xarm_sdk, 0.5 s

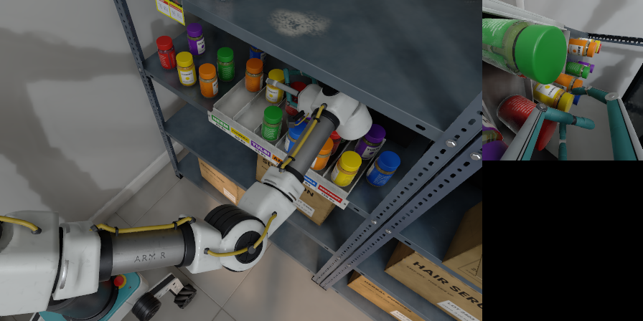R 771 -174 887, 29 85 -44, 38 31 87, 82, tips 0 54 154, 25 14 199, -52 30 200. Base. Camera 183 -520 1573, 40 33 -85, 63 -77 0
arm.set_servo_cartesian([771.1, -174.5, 886.7, 116.7, -13.4, 154.2])
arm.set_gripper_position(401)
arm.move_thumb(0.0, 53.6, 154.0)
arm.move_index(25.0, 14.4, 199.4)
arm.move_middle(-52.3, 30.5, 199.8)
base.move(0.0, 0.0, 0.0)

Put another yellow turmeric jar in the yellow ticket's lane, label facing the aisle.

arm.set_servo_cartesian([713.2, -226.9, 908.3, 115.4, -13.4, 136.8])
arm.set_gripper_position(405)
arm.move_thumb(0.0, 53.7, 153.9)
arm.move_index(25.2, 14.6, 199.4)
arm.move_middle(-52.2, 30.5, 199.9)
base.move(0.1, -0.1, 0.0)
